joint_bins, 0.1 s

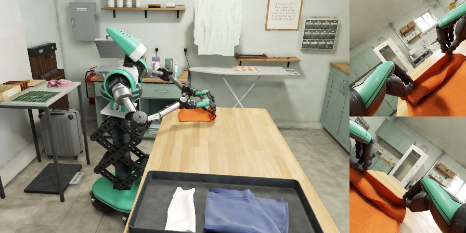R joints 51 45 -53 110 -2 -40 61, 637 -96 214, 65 19 -73, 70 22 68, 0, tips 15 37 125, 22 53 126, 4 51 127, -13 47 121, -28 49 109. L joints 77 49 -86 110 -11 -44 89, 629 75 210, 66 -20 -72, -69 22 -69, 1, tips 15 -36 125, 21 -53 126, 5 -53 128, -13 -47 122, -28 -49 109. Torso joints 219. Base. Camera 605 -1904 879, -11 92 -37, 99 12 0

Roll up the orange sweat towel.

124 129 129 132 124 127 130 0 128 128 128 128 128 128 128 128 128 128 128 128 128 128 128 126 130 128 132 126 126 128 0 128 128 128 128 128 128 128 128 128 128 128 128 128 128 128 128 128 128 128
